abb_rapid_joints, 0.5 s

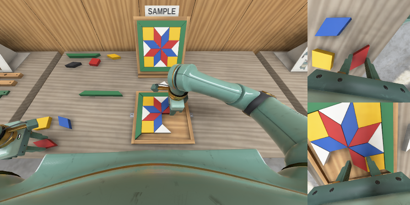R joints 58 28 -68 124 115 -139 49, 350 -91 42, -1 1 -100, 100 -3 -1, 46. L joints 55 115 -87 135 91 -62 -32, 206 464 28, -1 0 -100, -96 -26 1, 37. Torso joints 317. Base. Camera 139 -1 485, 48 -1 -88, -2 -100 0
T_ROB_R: MoveAbsJ [57.8,28.3,-67.6,124.1,114.5,-139.1,48.8], vmax, fine, tool0;
T_ROB_R: g_MoveTo 46.2;
T_ROB_L: MoveAbsJ [54.6,114.6,-86.6,135.2,91.4,-61.8,-31.7], vmax, fine, tool0;
T_ROB_L: g_MoveTo 37.2;
Set_torso [317.3];
Set_base [0.0,0.0,0.0];

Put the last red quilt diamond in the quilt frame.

T_ROB_R: MoveAbsJ [64.4,25.0,-64.4,114.2,120.5,-141.1,48.2], vmax, fine, tool0;
T_ROB_R: g_MoveTo 64.2;
T_ROB_L: MoveAbsJ [54.1,110.6,-73.1,139.1,101.5,-74.7,-25.9], vmax, fine, tool0;
T_ROB_L: g_MoveTo 27.1;
Set_base [0.1,-0.1,0.0];
